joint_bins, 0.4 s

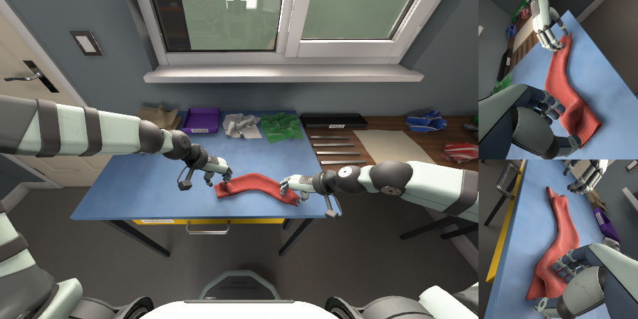R joints 143 64 33 134 31 -4 -80, 395 -178 836, 2 4 -100, 56 83 5, 42, tips 12 12 104, 18 66 105, 3 67 105, -10 67 102. L joints 149 21 28 121 4 -19 -61, 421 69 885, -3 8 -100, -34 94 8, 36, tips 13 -15 104, 18 -64 105, 3 -64 105, -11 -64 102. Torso joints 598. Base. Head 0 49. Camera 131 -1 1328, 66 0 -75, 0 -100 0

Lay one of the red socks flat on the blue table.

125 127 127 127 126 130 127 132 128 128 128 128 128 128 128 128 128 128 128 128 128 128 128 128 128 128 128 114 128 128 128 128 128 128 128 128 128 128 128 128 128 128 128 128 128 128
